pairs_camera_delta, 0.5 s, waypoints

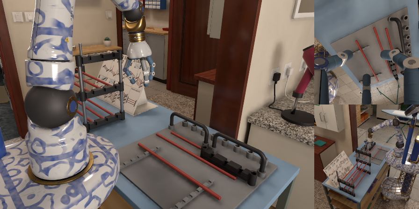R -54 -93 922, 11 91 41, 97 -1 -22, 61, tips 0 -39 147, 34 20 147, -33 19 147. Base. Camera 1366, 2 -92 -40

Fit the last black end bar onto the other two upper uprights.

position x=+140 y=+138 z=-24 rotation rx=-6.7 ry=-24.7 rz=-15.6 grip=+1 thumb thumb_x=+0 thumb_y=+0 thumb_z=+0 index index_x=+0 index_y=+0 index_z=+0 middle middle_x=-1 middle_y=+1 middle_z=+0
